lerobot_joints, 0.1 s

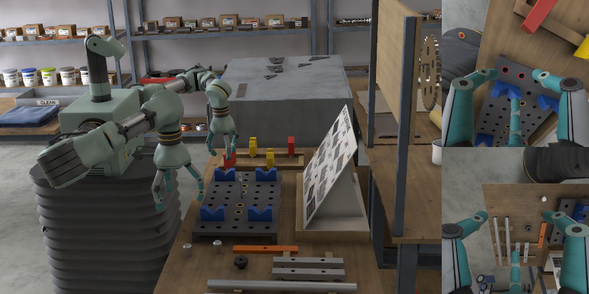R joints 141 73 -116 126 -109 124 128, 328 -360 261, 0 0 -100, 50 87 0, 104, tips 0 -60 146, 52 30 147, -52 30 147. L joints 93 64 -89 134 -126 113 86, 360 285 124, 3 3 -100, 60 80 4, 66, tips 0 41 147, 36 -21 147, -36 -20 146. Torso joints 277. Base. Camera 659 -1591 867, -15 92 -35, 99 14 -7
{"right_j1.pos": 140.9, "right_j2.pos": 72.6, "right_j3.pos": -116.4, "right_j4.pos": 125.8, "right_j5.pos": -108.6, "right_j6.pos": 124.2, "right_j7.pos": 128.3, "right_grip.pos": 73, "right_thumb_x.pos": 0.0, "right_thumb_y.pos": -59.8, "right_thumb_z.pos": 146.4, "right_index_x.pos": 51.8, "right_index_y.pos": 29.9, "right_index_z.pos": 146.7, "right_middle_x.pos": -51.7, "right_middle_y.pos": 29.9, "right_middle_z.pos": 146.7, "left_j1.pos": 92.7, "left_j2.pos": 63.6, "left_j3.pos": -88.8, "left_j4.pos": 134.1, "left_j5.pos": -126.1, "left_j6.pos": 113.2, "left_j7.pos": 86.2, "left_grip.pos": 47, "left_thumb_x.pos": 0.0, "left_thumb_y.pos": 41.5, "left_thumb_z.pos": 146.5, "left_index_x.pos": 35.5, "left_index_y.pos": -20.5, "left_index_z.pos": 146.5, "left_middle_x.pos": -35.6, "left_middle_y.pos": -20.4, "left_middle_z.pos": 146.2, "t1.pos": 276.5, "forward.pos": 0.0, "left.pos": 0.0, "turn_left.pos": 0.0}

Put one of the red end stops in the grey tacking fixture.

{"right_j1.pos": 140.9, "right_j2.pos": 72.6, "right_j3.pos": -116.4, "right_j4.pos": 125.8, "right_j5.pos": -108.7, "right_j6.pos": 124.2, "right_j7.pos": 128.4, "right_grip.pos": 73, "right_thumb_x.pos": 0.0, "right_thumb_y.pos": -59.9, "right_thumb_z.pos": 146.4, "right_index_x.pos": 52.0, "right_index_y.pos": 30.2, "right_index_z.pos": 146.7, "right_middle_x.pos": -52.0, "right_middle_y.pos": 30.2, "right_middle_z.pos": 146.7, "left_j1.pos": 94.1, "left_j2.pos": 68.2, "left_j3.pos": -90.9, "left_j4.pos": 133.9, "left_j5.pos": -126.0, "left_j6.pos": 111.2, "left_j7.pos": 70.2, "left_grip.pos": 46, "left_thumb_x.pos": 0.0, "left_thumb_y.pos": 41.5, "left_thumb_z.pos": 146.5, "left_index_x.pos": 35.2, "left_index_y.pos": -21.4, "left_index_z.pos": 146.3, "left_middle_x.pos": -35.5, "left_middle_y.pos": -20.8, "left_middle_z.pos": 146.2, "t1.pos": 276.5, "forward.pos": 0.0, "left.pos": 0.0, "turn_left.pos": 0.0}
